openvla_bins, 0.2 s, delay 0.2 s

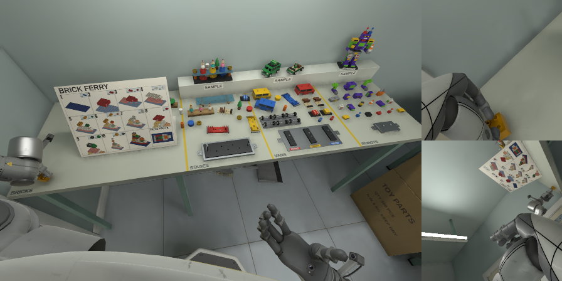R 165 163 335, -25 -72 -65, -75 -28 60, 104, tips 9 -10 133, 25 112 135, 7 113 135, -11 113 131. L -669 140 735, 0 61 79, 100 2 -2, 5, tips 17 -36 122, 18 -67 124, 7 -48 70, -11 -46 62. Base. Camera 699, 0 -61 -80

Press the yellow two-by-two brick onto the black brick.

128 128 128 128 128 128 255 128 128 128 128 128 128 128 128 128 128 128 128 130 101 112 128 128 128 0 128 128 128 128 128 128 128 128 128 128 128 128 128 128 128
